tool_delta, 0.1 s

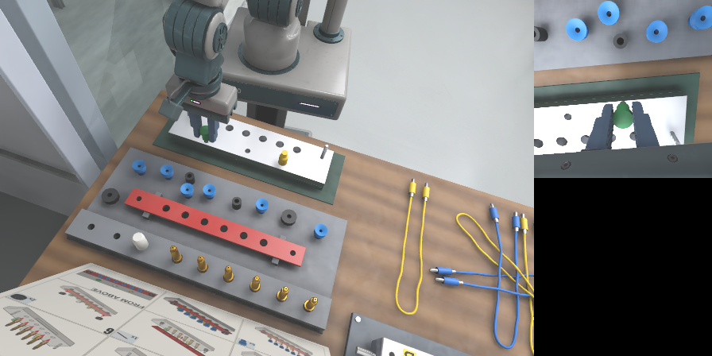R -73 520 417, 0 100 -1, -95 0 32, 21. Camera 588, 8 85 52, 100 -9 0

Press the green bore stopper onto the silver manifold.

R482495508500499500488
